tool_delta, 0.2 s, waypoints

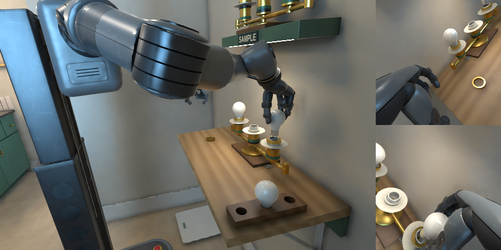R 266 222 651, 0 100 0, 85 0 53, 51, tips 16 13 124, 27 81 125, 6 81 124, -14 43 56. L 27 254 1080, 0 100 0, -99 0 15, 38, tips 17 -9 115, 27 -83 116, 6 -44 75, -13 -40 67. Base. Camera 421, -3 33 94, 100 9 0

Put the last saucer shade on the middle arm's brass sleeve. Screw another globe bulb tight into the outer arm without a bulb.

R499498503500500501486t500513498i500493500m500493499r500499501 L500499499500500501499t500500500i500500500m500500500r500500499 B500500500
